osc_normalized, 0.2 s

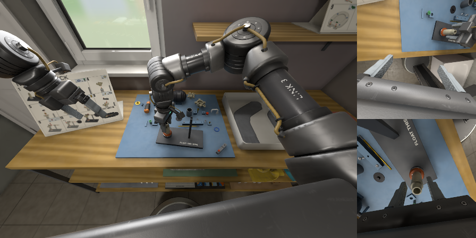R 490 -12 925, 1 0 -100, -85 53 0, 49. L 450 245 1097, 0 -31 -95, -34 -89 29, 110. Base. Head -9 50. Camera 127 -12 1401, 64 -11 -76, -16 -99 0

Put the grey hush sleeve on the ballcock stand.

[0.006, -0.007, 0.189, -0.012, 0.000, 0.013, 0.12, 0.000, 0.000, 0.000, 0.000, 0.000, 0.000, -1.00, 0.000, 0.000, 0.000, 0.000, 0.000]
